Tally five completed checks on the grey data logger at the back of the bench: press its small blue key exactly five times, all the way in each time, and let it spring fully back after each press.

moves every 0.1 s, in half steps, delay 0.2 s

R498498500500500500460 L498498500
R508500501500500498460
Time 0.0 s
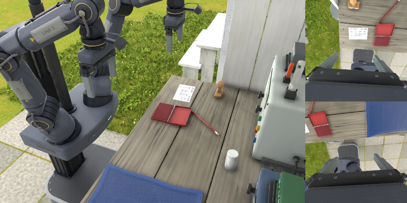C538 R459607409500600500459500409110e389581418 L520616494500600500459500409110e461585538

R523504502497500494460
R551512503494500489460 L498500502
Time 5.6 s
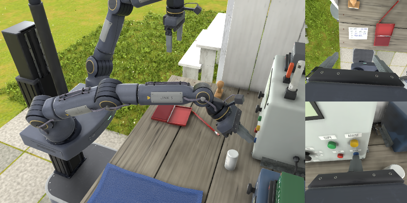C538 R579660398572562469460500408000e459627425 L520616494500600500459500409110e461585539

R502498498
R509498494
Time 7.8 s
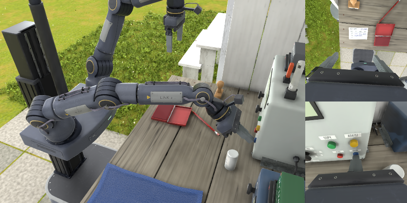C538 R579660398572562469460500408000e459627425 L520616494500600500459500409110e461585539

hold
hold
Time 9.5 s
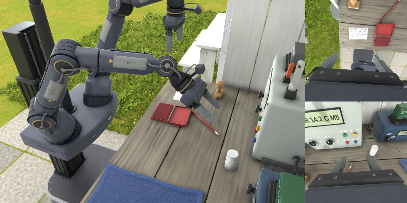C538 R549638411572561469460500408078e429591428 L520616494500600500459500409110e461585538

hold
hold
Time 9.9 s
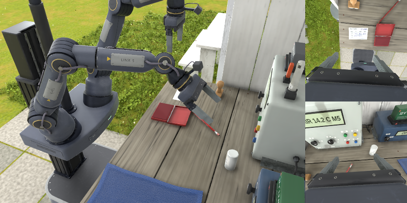C538 R548637411572561469460500408110e428591428 L520616494500600500459500409110e461585538

hold
R496496501
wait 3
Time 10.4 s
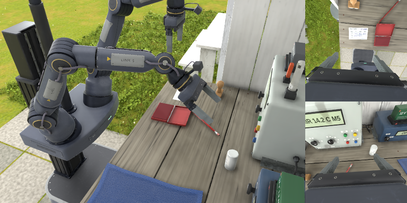C538 R548637411572561469460500408110e428591428 L520616494500600500459500409110e461585539

hold
hold
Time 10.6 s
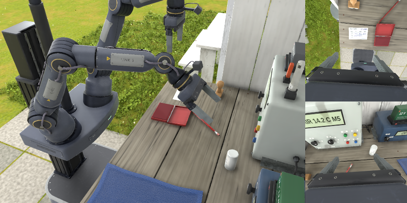C538 R548637411572561469460500408110e428591428 L520616494500600500459500409110e461585539

hold
hold
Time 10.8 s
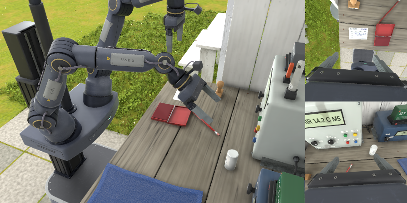C538 R548637411572561469460500408110e428591428 L520616494500600500459500409110e461585539

hold
hold
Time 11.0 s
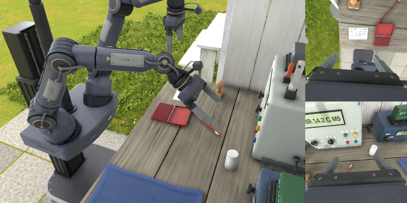C538 R548637411572561469460500408110e428591428 L520616494500600500459500409110e461585539

hold
hold
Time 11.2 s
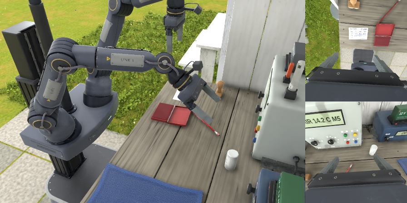C538 R548637411572561469460500408110e428591428 L520616494500600500459500409110e461585539

done
